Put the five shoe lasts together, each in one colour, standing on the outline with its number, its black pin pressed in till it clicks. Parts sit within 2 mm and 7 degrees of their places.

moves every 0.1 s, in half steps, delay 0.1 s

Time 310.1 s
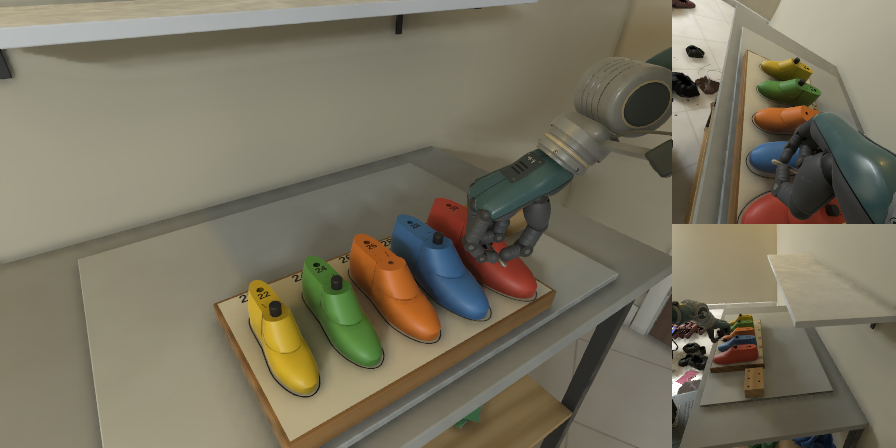C532 R550582350500600499400500496000t518536606i519552609m507544568r490541560l479540555e651511353

R536488556500552500500
R534492555500550500500
R532498557502550498500e523508467
R530502557502550498500
R527504554502552500500
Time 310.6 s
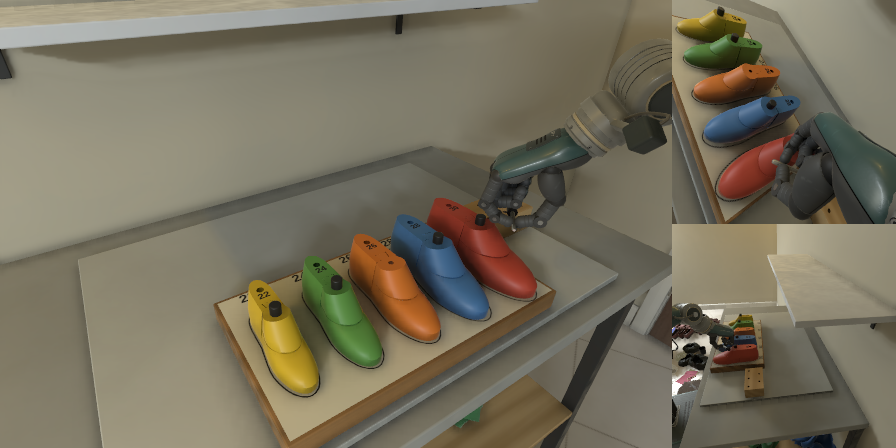C532 R560581366499600499410500543000t518536606i519552609m507544568r490541560l479540555e660511342

R527506554500552500500
R527506554500550498500
R525506554502550498500
R525508552502552498500
R525508552502552500500
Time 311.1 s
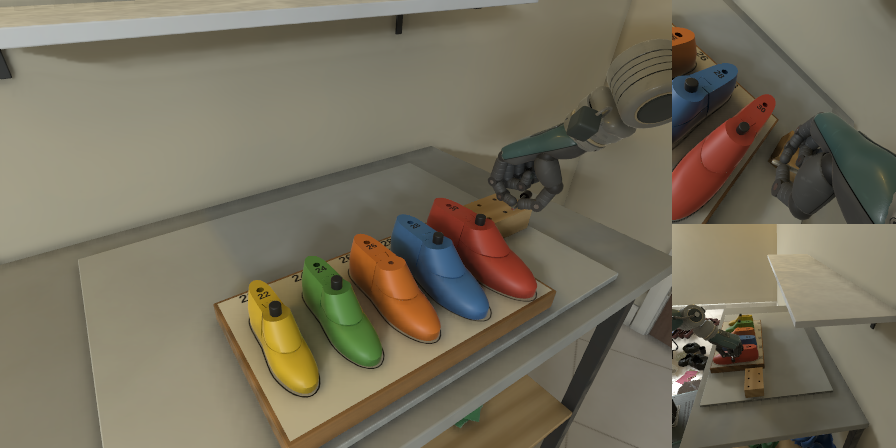C532 R567583381499600499440500580000t518536606i519552609m507544568r490541560l479540555e660512342

R525506552502550500500
R525506552502550498500
R525508552500552498500
R525512550500552500500
R525516550502550498500
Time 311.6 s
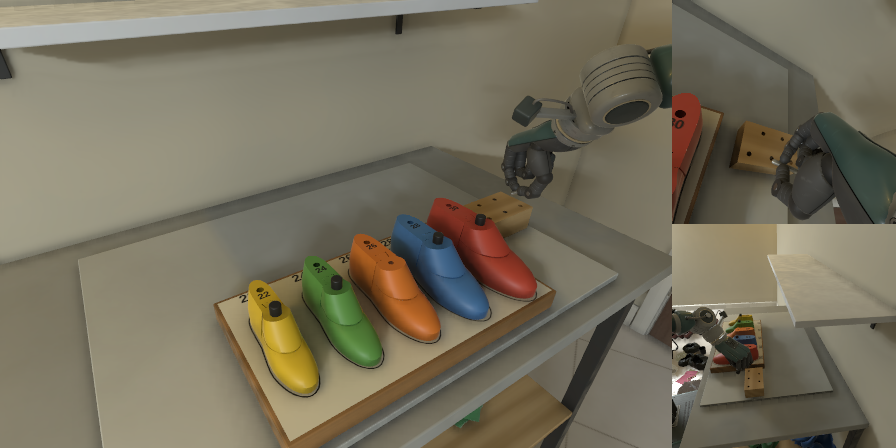C532 R574585396499600500484500599000t518536606i519552609m507544568r490541560l479540555e656511348

R526518546502546498500
R523518540500542498500
R518522527500532500500
R512524516500522500500
R507516505
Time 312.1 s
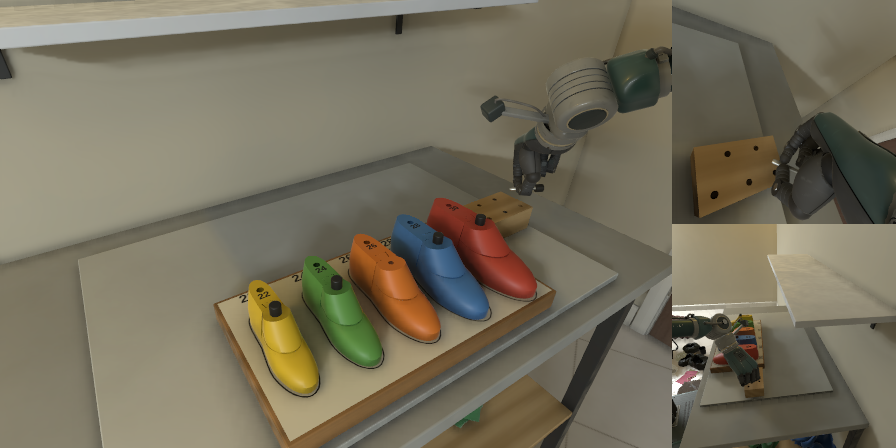C532 R580591407500600500521500598000t518536606i519552609m507544568r490541560l479540555e648510356

hold
hold
hold
R488504496502508500500
R480510495502516500500
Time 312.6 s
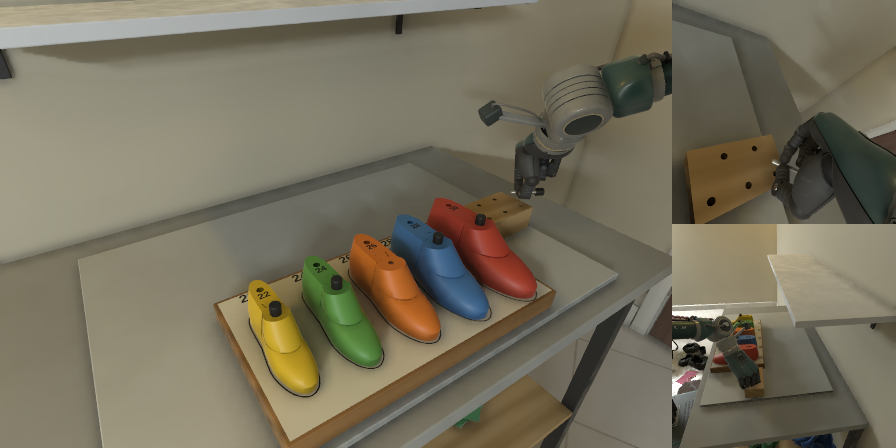C532 R581593408500600500524500597000t518536606i519552609m507544568r490541560l479540555e647511357

R482514495500516498500
R491516495500510498500
R497512495500504500500
R501506496
R499502496
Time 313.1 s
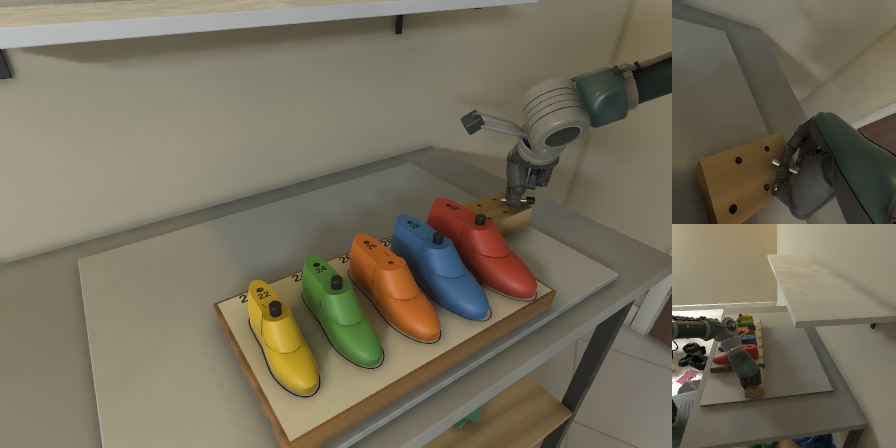C532 R578596407500600500533500594000t518536606i519552609m507544568r490541560l479540555e641511362

R498500498
hold
hold
R501502496
hold
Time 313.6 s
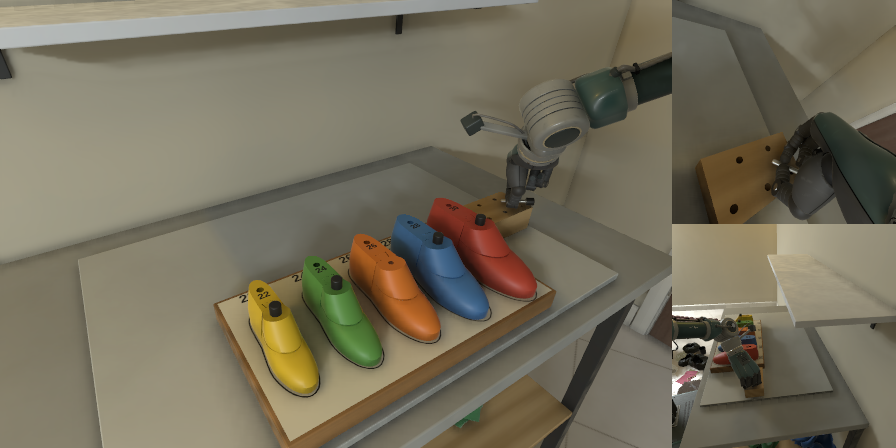C532 R578597407500600500533500594000t518536606i519552609m507544568r490541560l479540555e641511362

R500502498
R500500498
hold
hold
Rt500501500i500498499
Rt500501500i500499500
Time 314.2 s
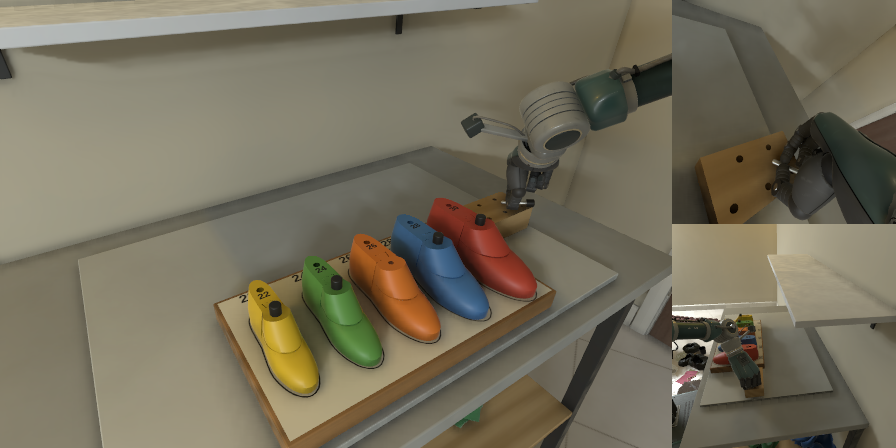C532 R578598407500600500533500594000t518536606i519552609m507544568r490541560l479540555e641511362

Rt500499500i500501500
Rt500498500i500502500
Rt500497500i500503500
Rt500495500i499507499m500500501r500500501l500500501
Ri499507499m500499503r500499503l500500502
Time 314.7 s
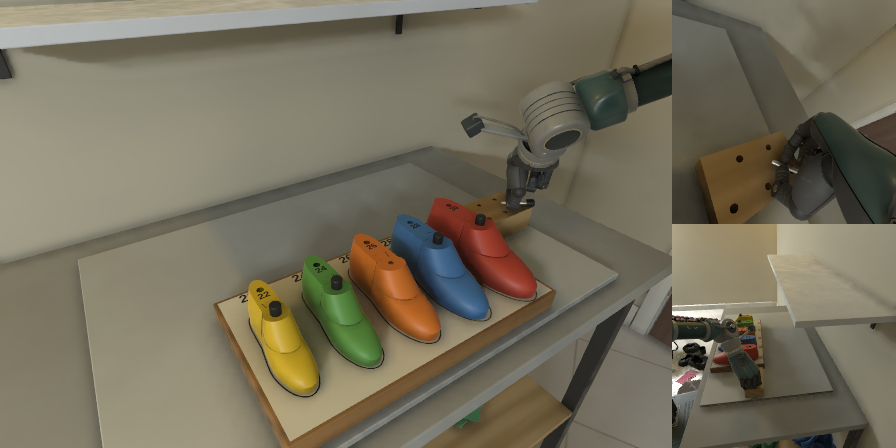C532 R578598407500600500533500594000t518534606i519554609m506544568r490541560l479540555e641511362

Rt500499500m500499504r500498503l500499504
Rt500502500m500499504r500499503l500499503
Rm500500502l500500502
Rm500500502r500500502l500500501
Rm500501502
hold
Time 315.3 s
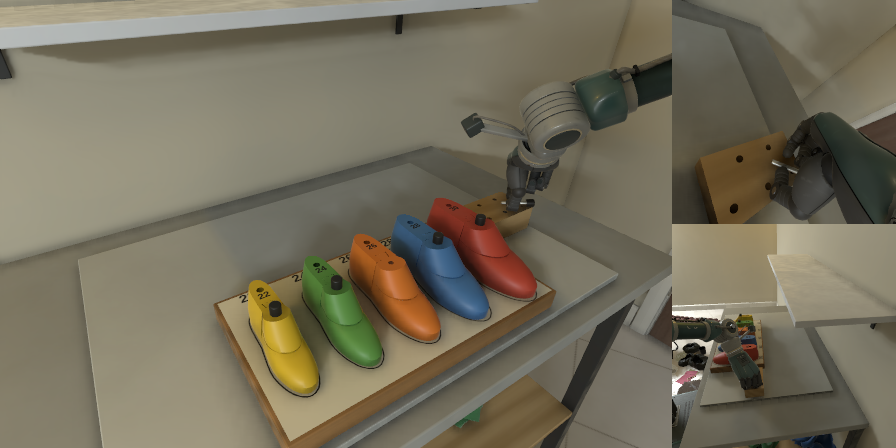C532 R578598407500600500533500594004t518533606i518561608m507543574r491540565l479539559e641511362

hold
R499498494
R497496492
R499488494
R501478496
R501466496
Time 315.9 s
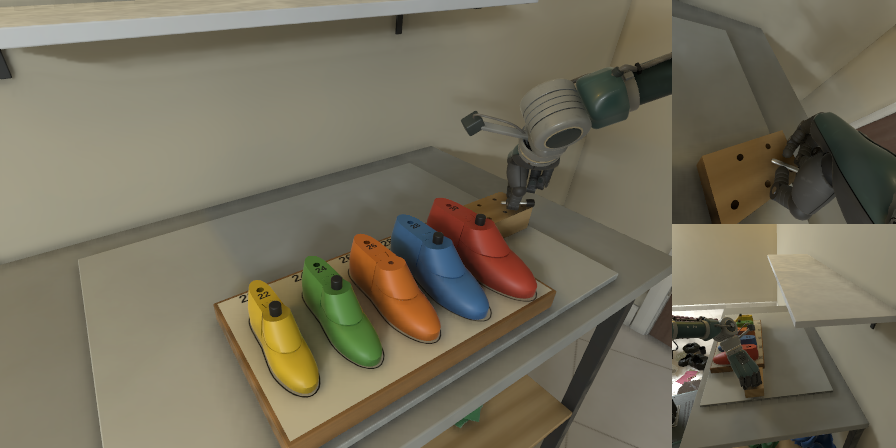C532 R577596407500600500533500594005t518533606i518561608m507544574r491540566l479539559e641511362

R501458496
R498454498
R498456498
R500472498
R500490498
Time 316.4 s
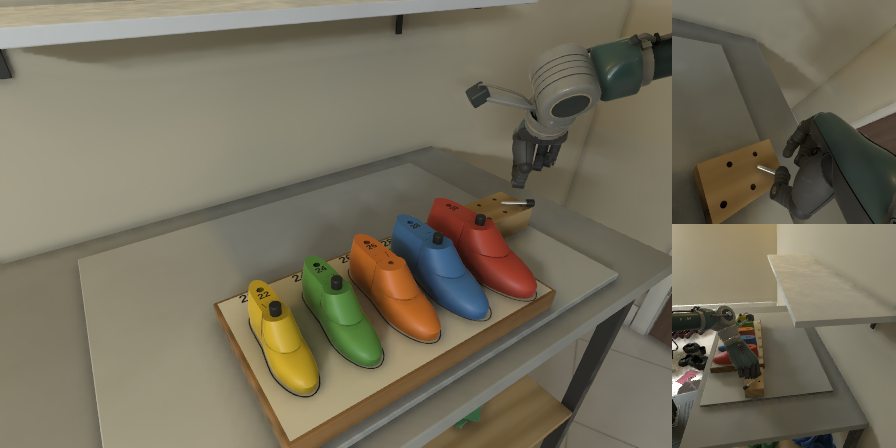C532 R577585406500600500533500594005t518533606i518561608m507544574r491540566l479539559e644510359

hold
hold
hold
R501498496t500497504i499504506m499500504
Rt500485514i497518515m499505522
Rt500472518i502533517m498528544
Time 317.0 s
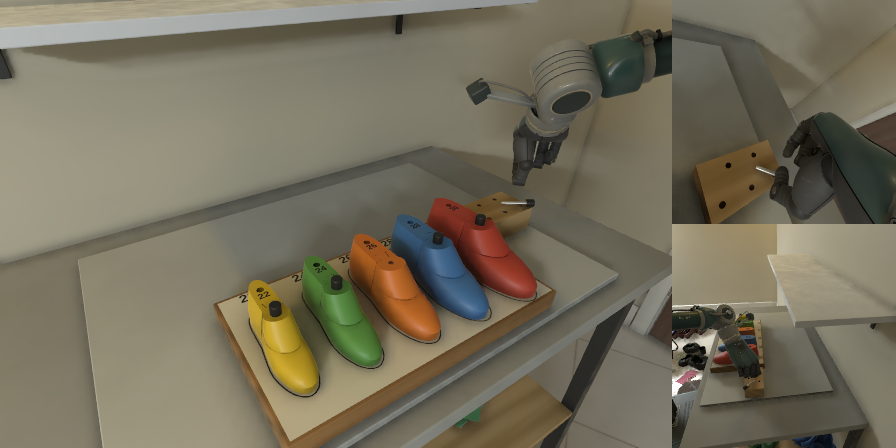C532 R577585406500600500533500594006t518532607i518563610m506544575r491540566l479539559e645510359

Rt499465512i505533509m498551543
Rt499471503i506521501m500548525
Rt498483498i505511498m503536506
Rt498493498
hold
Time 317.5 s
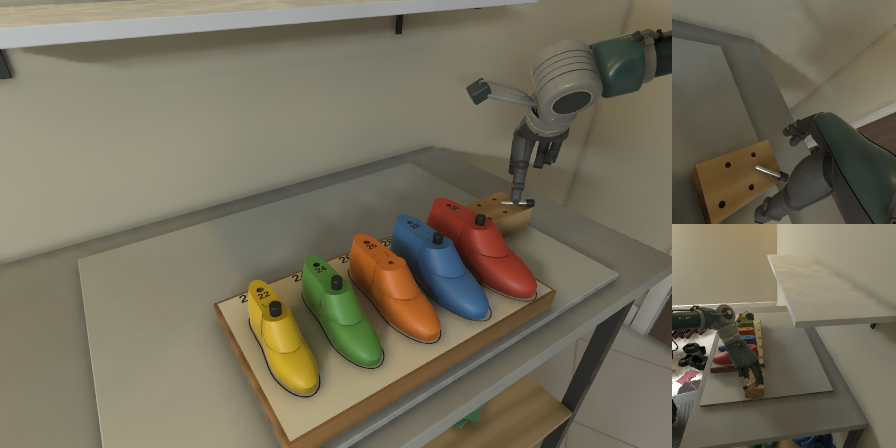C532 R578585406500600500533500594096t517490624i522603625m505598626r491540566l479539559e645510359

Rt499502501i501499501m501500500
R505496497505498509500t500510501i500493501m500493500
R515494494511494522500t500515501i500488501m500488500
R524494489516492531500i500487500m500489500
R524494489517490533500i500489500m500488500
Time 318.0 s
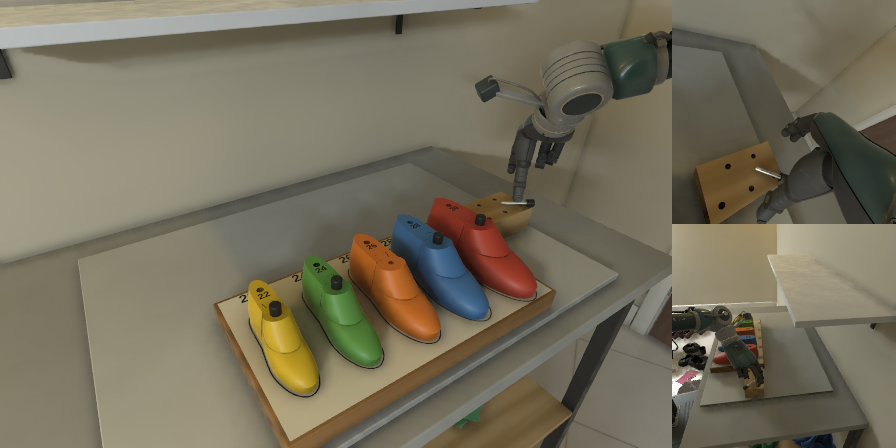C532 R578585406493600504531499595087t515496624i524597626m506598625r491540566l479539559e649510355

R522496491517490533500i500489500m500488500e559510426
R521498493517492533500t500502498i500488500m500488500e555514425
R521500493517492535500t500508500i500489500m500488500e547514426
R523502493516490533500t500512500i500488500m500488500e541512429
R523504493517490533500t500511500i500489500m500488500e532522432
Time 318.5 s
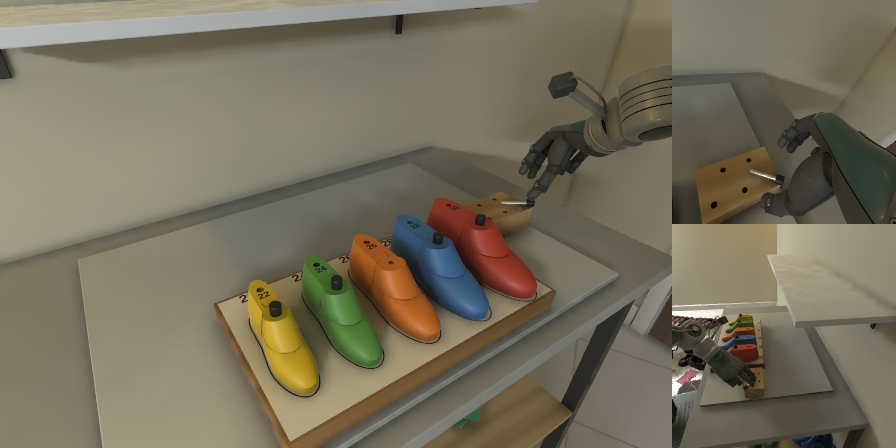C532 R583583405462591517525492597056t515507624i524578626m506579626r491540566l479539559e664513336

R523506493517492533500t500510500i500494500m500494500
R522508491516492533500t500510500i500497500m500496500
R521512493516490533500t500505499i500496499m500496499
R519514493517490533500t502522494i499487496m500487495r499501498l500500498
R517516492517490533500t500503500i500501500m500501500r499500500l500500501
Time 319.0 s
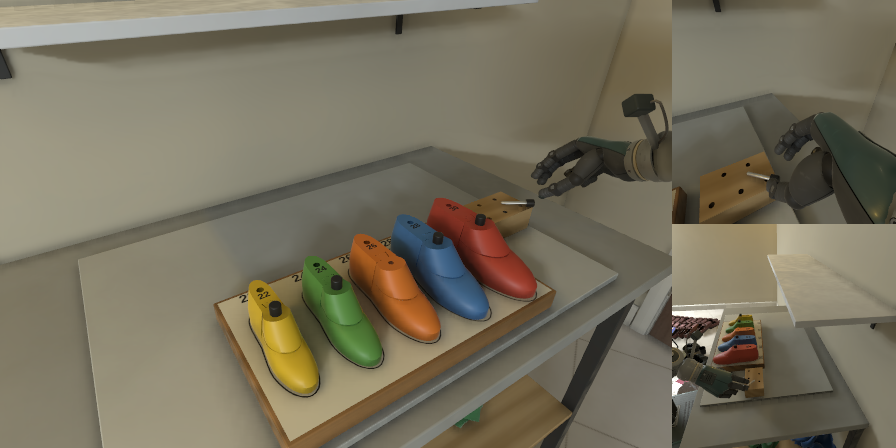C532 R589585404436572526520484597029t515523624i524567625m506567625r491540566l479539559e671524316

R517518492516490533500t500511498i499497499m500497499r500500499l501500500
R517522492516490533500t499492503i501507502m500506503r500500501l501500501
R517522494515490535500m500504501
R517522494515490535500m500504501r500500501
R511516495513494524500e459560478
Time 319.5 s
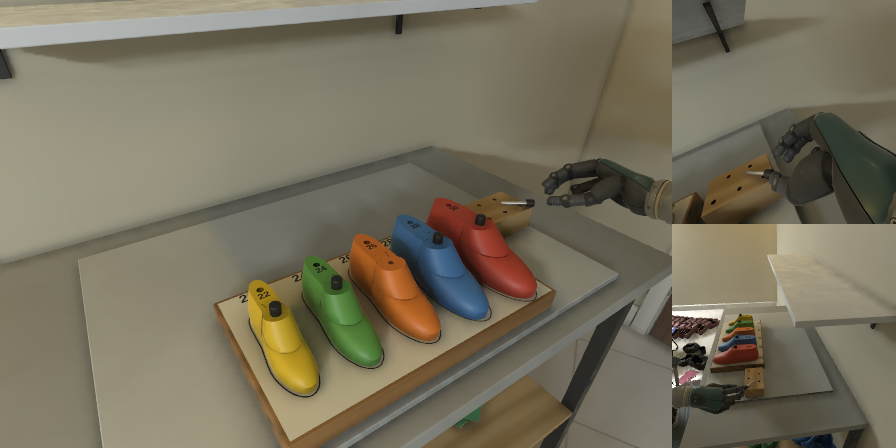C532 R593589403415545528518474595022t515529624i524566625m506566625r490540565l479539559e663553295

R503506496506498511500
hold
R500500500
hold
hold
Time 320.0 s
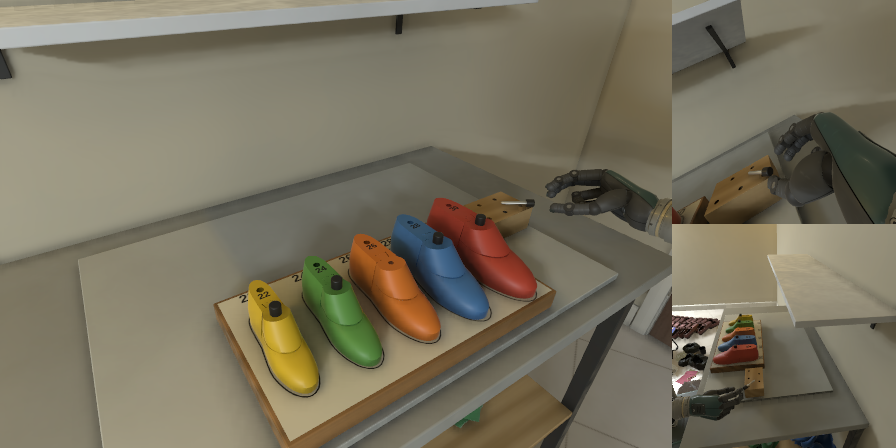C532 R594590402410533528518471594026t515526625i524567626m506567625r490540566l479539559e657561292

hold
hold
R496498499
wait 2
R498500500
R494502501
hold
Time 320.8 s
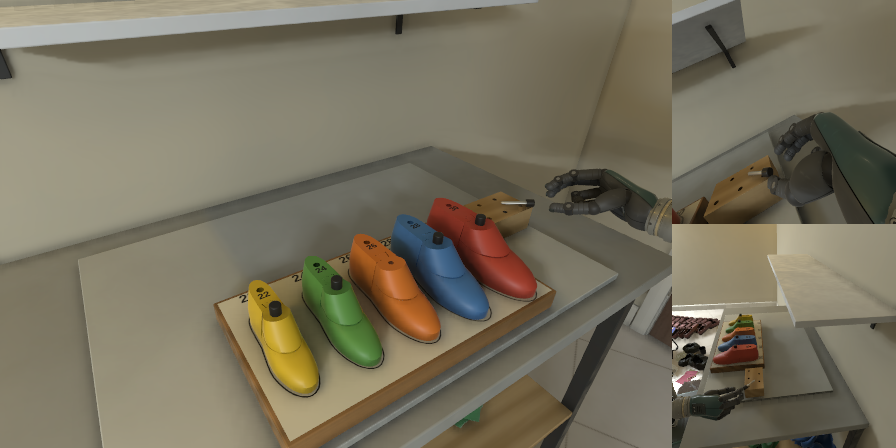C532 R594590403410533528518471594026t515526625i524567626m506567625r490540566l479539559e657561292

hold
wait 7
R498498500
Re502508502
Re506512501
Re512512504
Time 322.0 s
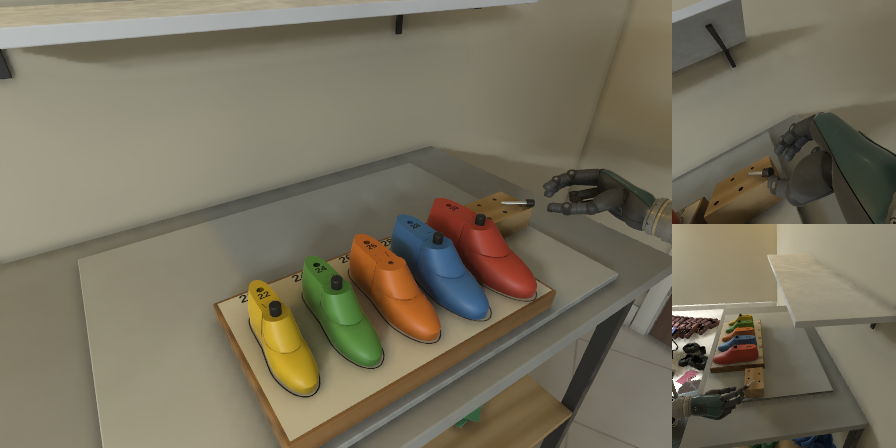C532 R594590403410533528518471594026t515526625i524567626m506567625r490540566l479539559e657562292

Re514510504
R498496500e514512504
Re516514504
Re518514505
Re517514507
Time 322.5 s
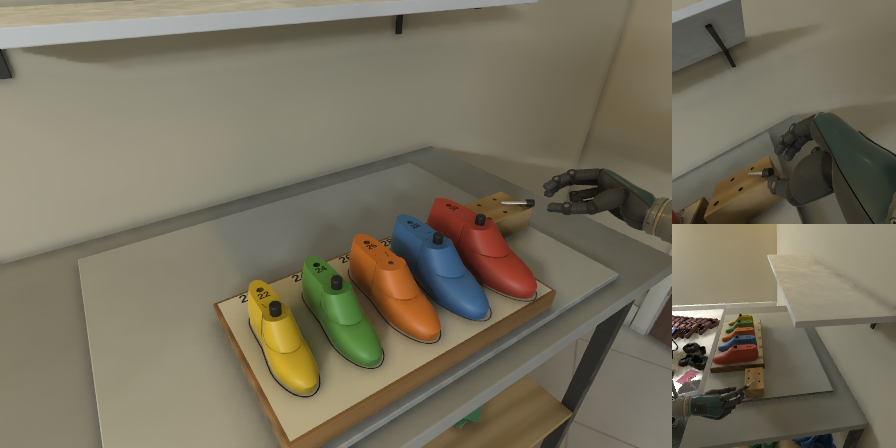C532 R594590403410533528518471594026t515526625i524567626m506567625r490540566l479539559e661565292

Re517514507
Re515516506
Re515514506
R498498500e515514506
Re515514506
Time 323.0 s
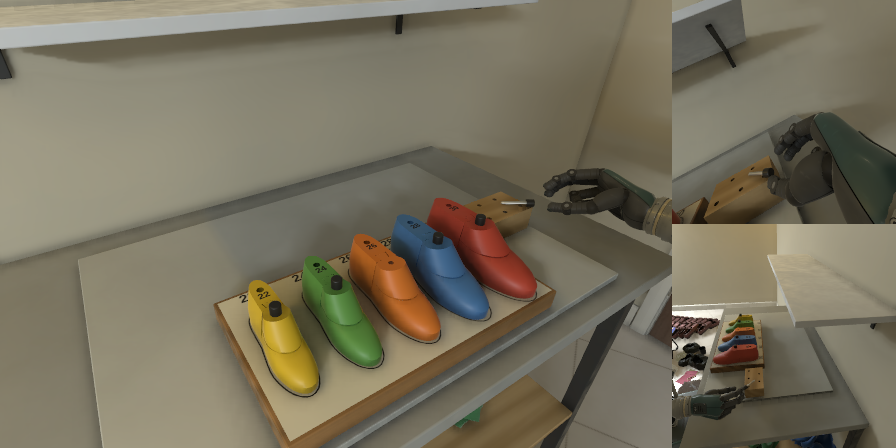C532 R594590403410533528518471594026t515526625i524567626m506567625r490540566l479539559e666569293

Re513512506
Re511510506
Re509510505
Re507510505
Re506508503
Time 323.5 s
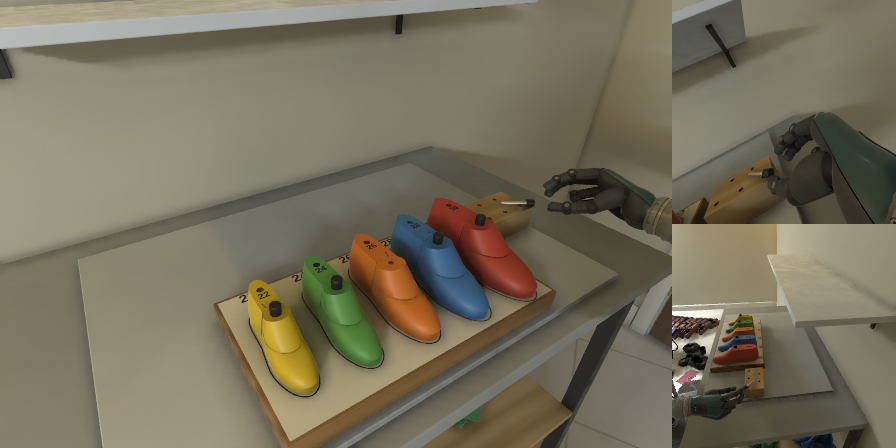C532 R593590403410533527518471594026t515526625i524567626m506567625r490540566l479539559e669572294

Re504508503
hold
hold
hold
hold
R486512500502498500500
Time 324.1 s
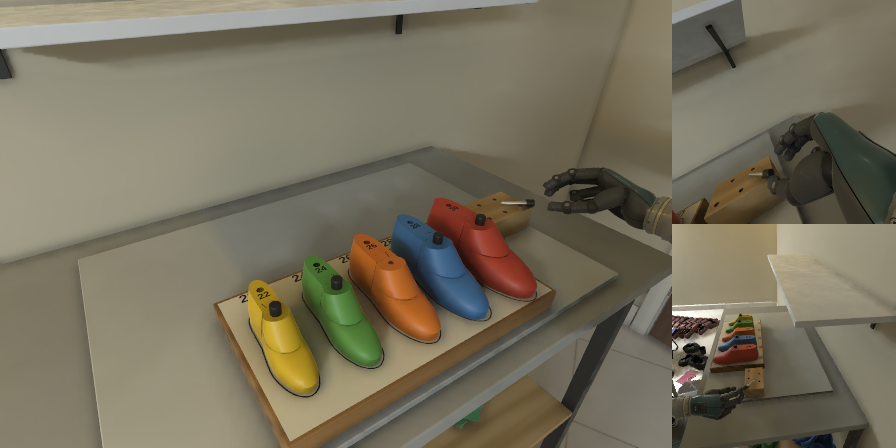C532 R593590403410533528518471594026t515526625i524567626m506567625r490540566l479539559e670573295

R473520502
R471518504
R475512504
R481508503
R488504502
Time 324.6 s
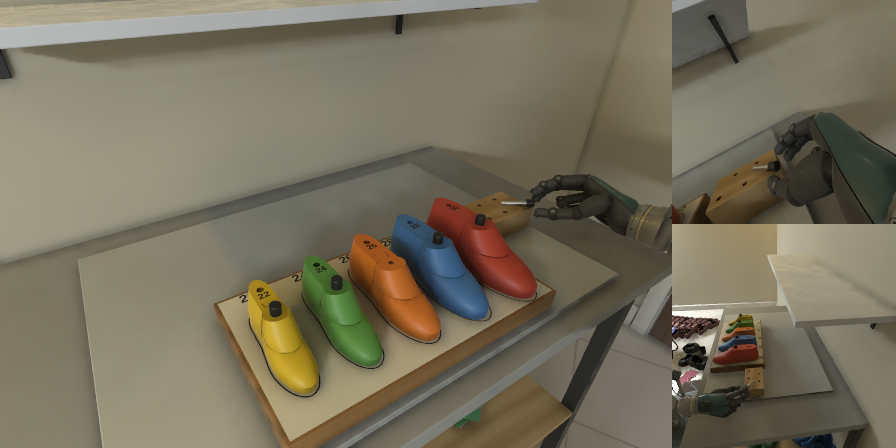C532 R588594404409533527517471594026t515526625i524567626m506567625r490540566l479539559e668577297

R492502501
hold
hold
hold
R500498500t500507499i500494500m500495500
hold
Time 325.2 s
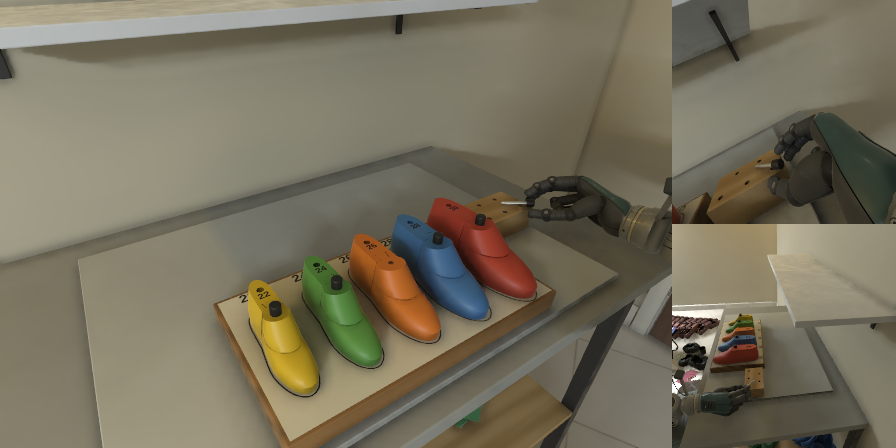C532 R587594404410533527517470594026t515526625i524567626m506567625r490540566l479539559e668578299

R500498500t500506500i499494500m500495500
Rt500504500i499494500m500495500
Rt500504500i500494500m500495500
Rt500504500i500494500m500495500
Rt499500500i500499499m500495500
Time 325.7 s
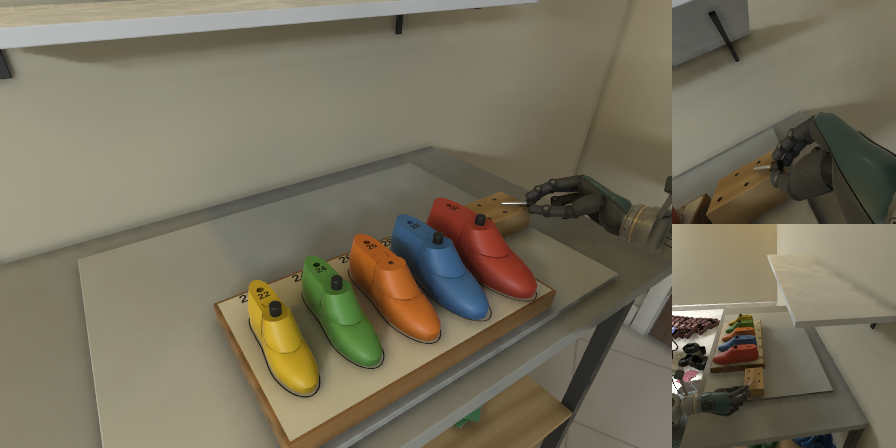C532 R587594404410533527517470594009t515534625i524558626m506558625r490540566l479539559e668578299

Rt500499500m500495500
Rt500504499i499496499m500499499
Rt501509498i499494499m500497498r500500499l500500499
Rt501510497i499493498r500500497l500500497
Rt500507498i499494498
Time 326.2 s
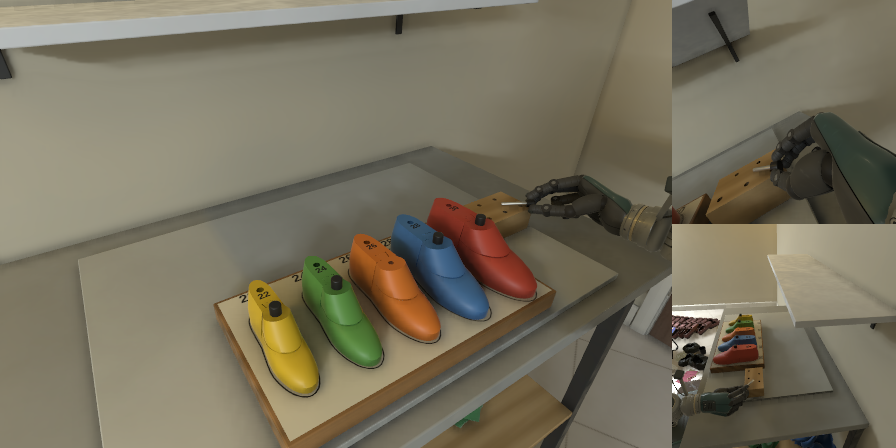C532 R587594404410533527517470594006t515535625i524556626m507556625r490540565l479539559e668578299

Rr500500497l501500497
R498500498t501507498r500500497
R502500498l500501498
R505500497m499496498r500501498l500501498
R504500499i499494498r500501498
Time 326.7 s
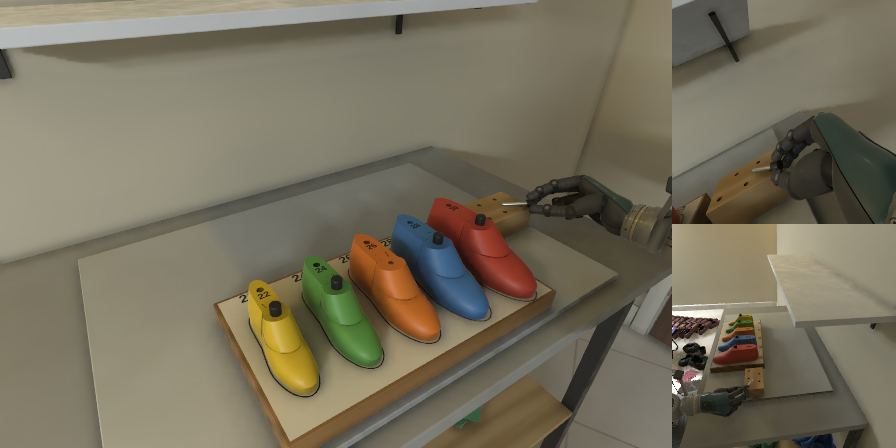C532 R587594404410533527517470594006t515535624i524556626m507556625r490540561l479540555e668578298

Rl500501498
hold
Rt501508498i498494498m500499500r499501499
Rt501506499i498495499r500501499
R498500498t500502500i500498500
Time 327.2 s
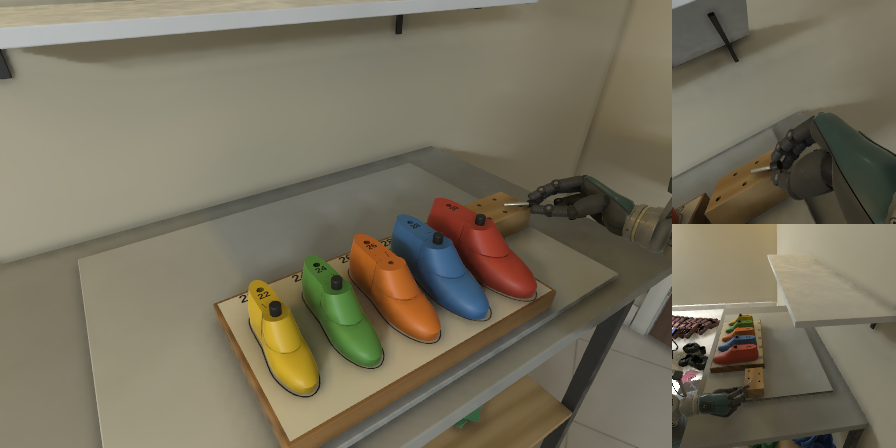C532 R588594404410533527517471594005t515535625i524556626m506555625r490541559l478541553e668578298

Rt500499500i501500500m500500499r500499501
Rt500499499i500501499m500501499r500499501
Rt500498499i500502499m500502499
Rt500498500i500503500m500503501
Rt500496500i500506500m500506501r500500501l500499501
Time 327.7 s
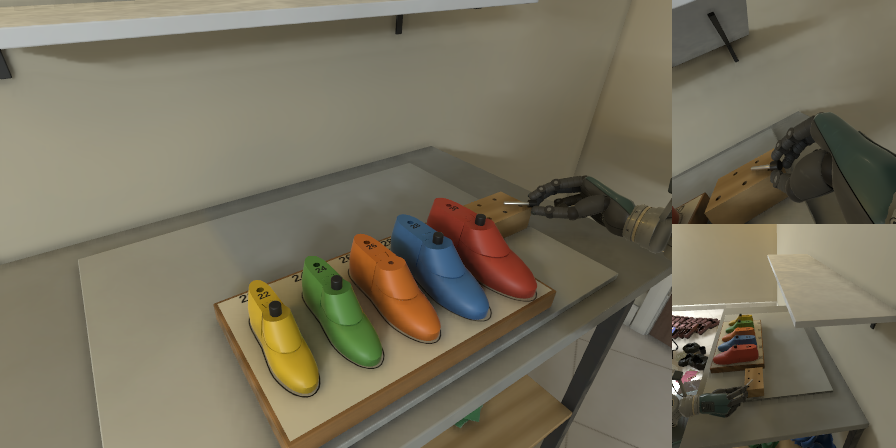C532 R588594404410533527517471594009t515533624i525558626m506557624r490540559l478541553e668578298

Rt500498500i499505500r500500502l501498503
Rr500498503l501498503
Rr500498503l501498503
Rm500501500r500500502l500500502
Ri500499500r500500502l500500502
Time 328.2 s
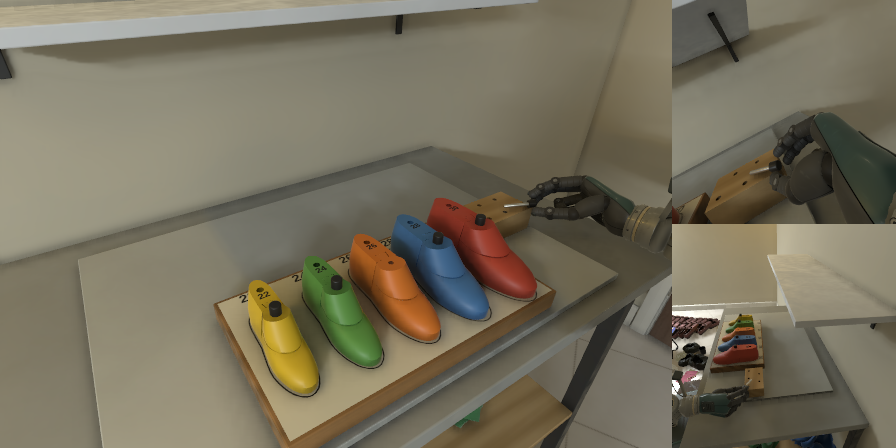C532 R588594404410533527517471594017t515531624i524563626m506562625r490539563l479538556e668578298

hold
Rr500500502l500500502
hold
Rr500501501
R498500500506494499500r500501501l500501501
R498500500513488496500
R498500502515484494500
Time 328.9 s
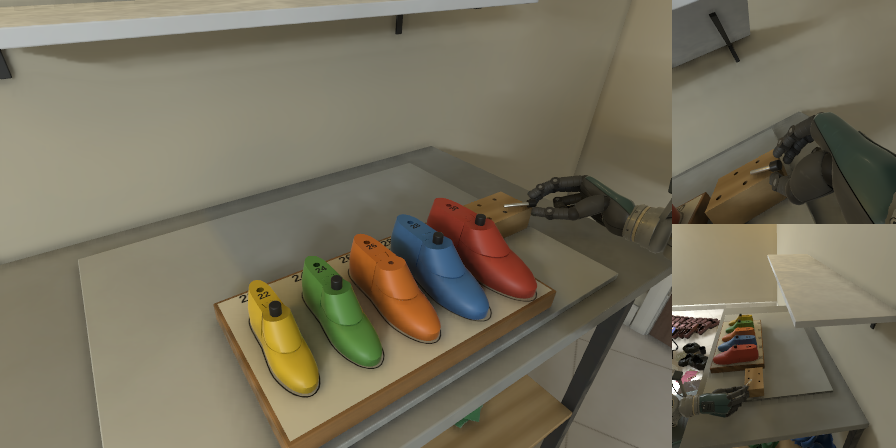C532 R588594404409533526516469594017t515530624i524562626m506563625r491540566l479539559e668578298

R496498501517482494500
R496498501517482494500
R496496499517482494500
R496496499515486496500
R498498500510490497500
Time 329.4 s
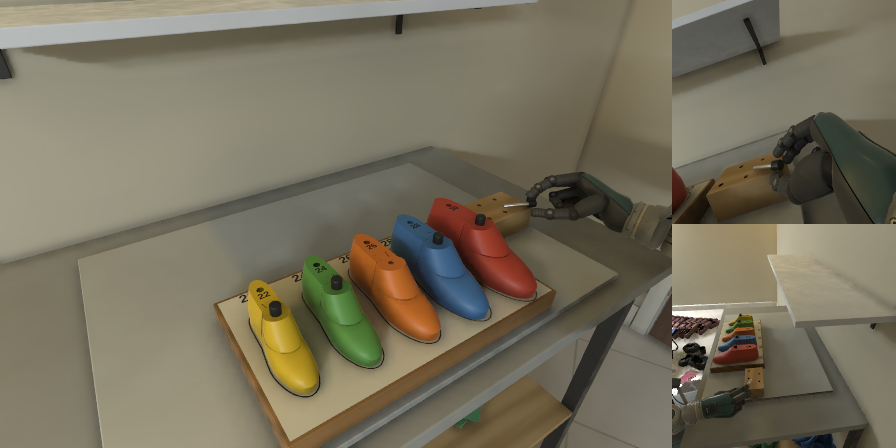C532 R587594404408534516499454589017t515530624i524562626m506563625r490540566l479539560e666582301

hold
hold
hold
R496500499
R494500501
hold
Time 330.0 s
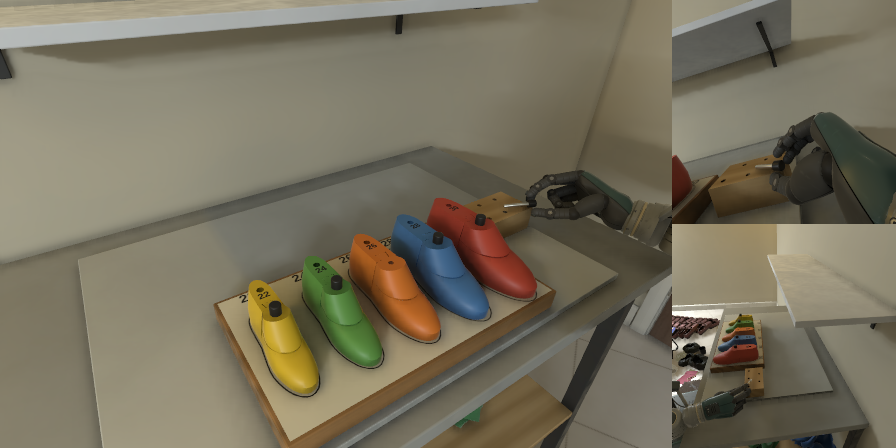C532 R587594404407535514494450587017t515530624i524562626m506563625r490540566l479539560e665583303

hold
hold
Rt500505500i500494500m500495500
hold
Rt500505500i500493500m500495500
Rt500504500i500493500m500495500
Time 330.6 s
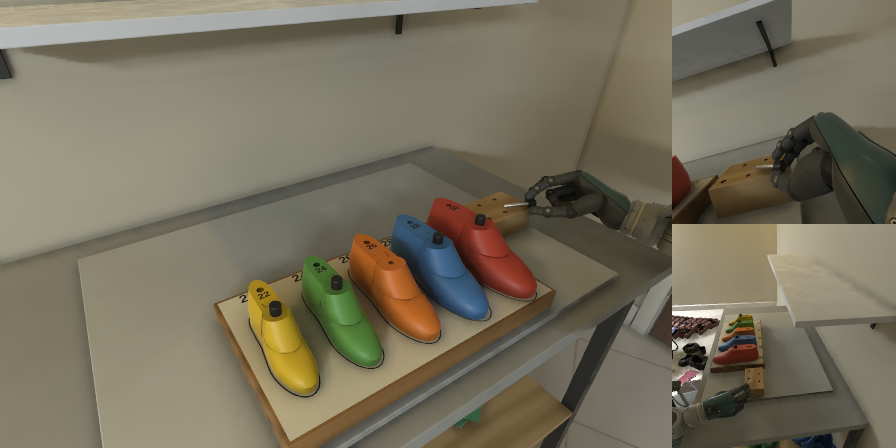C532 R587594404407535514494450587009t515534624i524558626m506559625r490540566l479539560e665583303

Rt501502499i499498499m500499499
Rt501507498i498497498m500497498r500500498l500500498
Rt501509497i498497498m500497498r500500497l501500497
Rt501507498
Rr500500497l501500497
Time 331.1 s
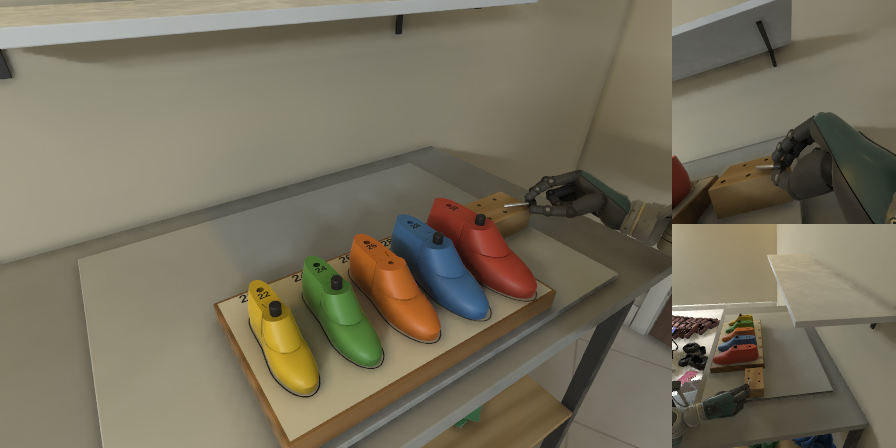C532 R587594404407535514495450587007t515536624i524557626m506558625r491540564l479539557e665583303

Rr500500497
Ri499495498l500500498
Rr499500497l500500498
Rl500500498
Rt501507498r500501498l500501498
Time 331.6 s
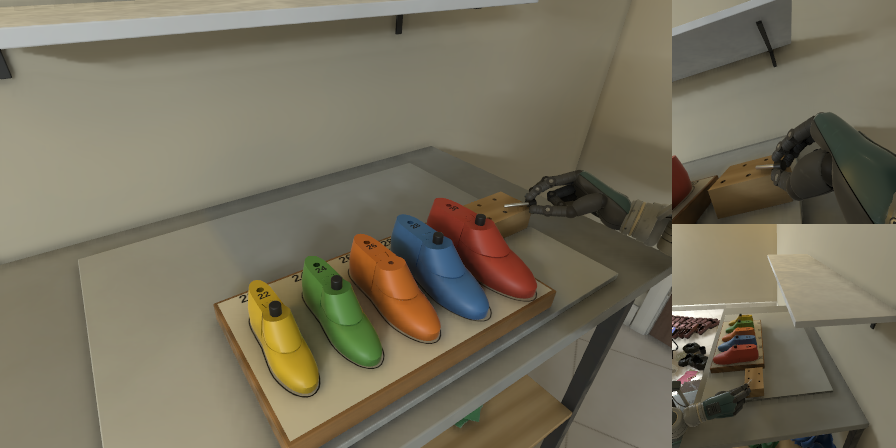C532 R587594404407535514495450587007t515536624i524556626m506558625r490540560l479539554e665583303

R498498498m500496498r500501498
R500496498l500501499
R500492500
R500488500m500497499r500501499l500501499
R500484500
R498486498
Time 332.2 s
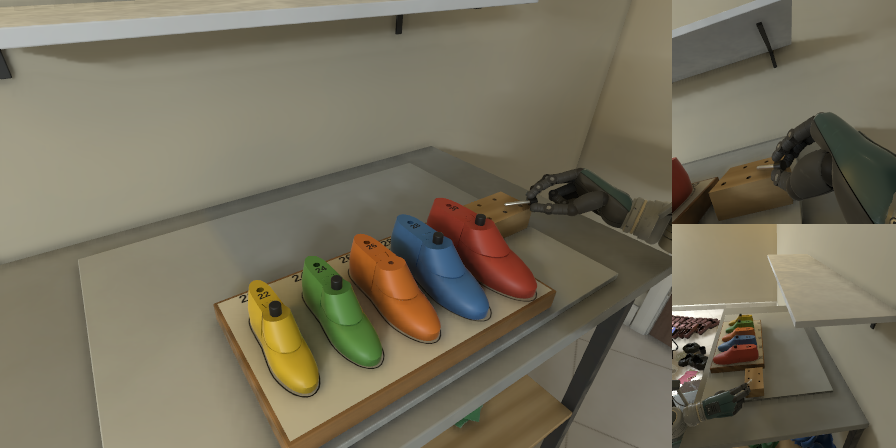C532 R587593404407535514494451587006t515536624i524556626m506557625r490541557l478541552e665582303

R498494498r499501499
hold
hold
hold
R493484509502502500500
R488470516504504499500
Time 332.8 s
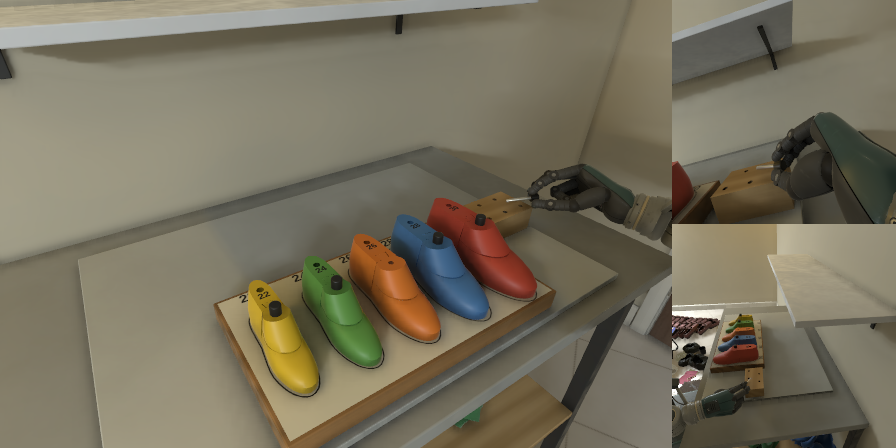C532 R587591404407535514494450587006t515536624i524556626m506558625r490542556l478542551e666581303

R483462522506504499500
R481458521506504499500
R477454521506506499500
R473454520506506499500
R469452518506506499500
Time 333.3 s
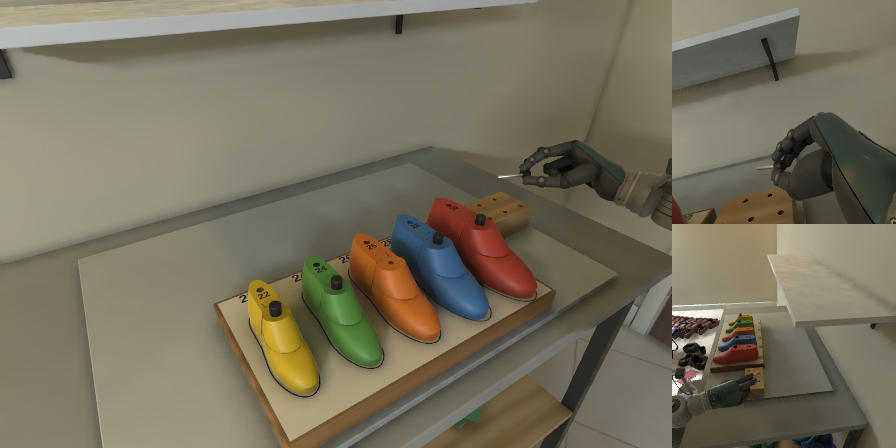C532 R583581410408535519497446584006t515536624i524556626m506558625r490542556l478542551e666578309

R465450517504506499500
R460452512502506498500
R456452510503506496500
R450450507501504494500
R447452502501504494500
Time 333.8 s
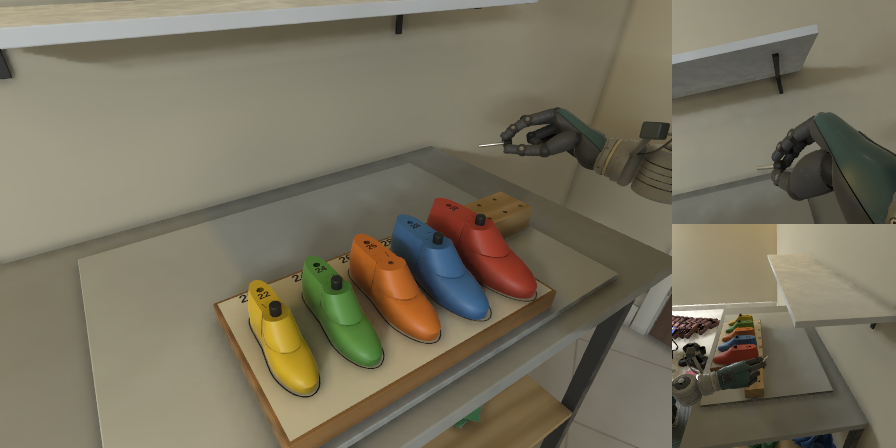C532 R573569415410536525501443582006t515536624i524556626m506558625r490542556l478542551e667571319

R444456496501504494500
R443458492499504492500
R437460487497502490500
R432466480496502487500
R429472474494500485500
